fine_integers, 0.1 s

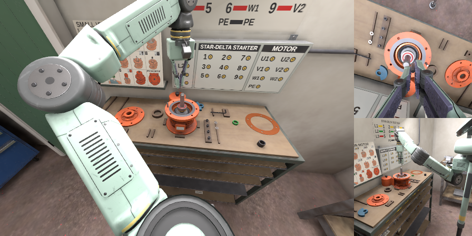R 686 72 270, 0 1 -100, -38 93 1, 7. Base. Head 9 43. Camera 238 13 492, 72 11 -68, 15 -99 0
68559,7154,26983,6069,-30790,-115,652,0,0,0,1527,7541

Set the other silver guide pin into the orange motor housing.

69814,2288,26683,6069,-30821,-61,466,-2,3,0,1521,7540
